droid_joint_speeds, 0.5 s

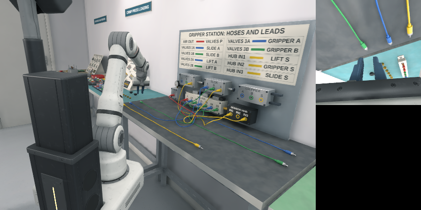R joints -9 22 94 19 38 -36, 678 145 92, 41 27 -87, -54 84 0, 21. Torso joints 345. Base. Camera -528 -422 408, 90 32 -30, 34 -94 2

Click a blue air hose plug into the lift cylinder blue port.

[-0.10, 0.12, 0.05, 0.38, 0.05, -0.82, 0.81, 0.000, 0.000, 0.000, 0.000]
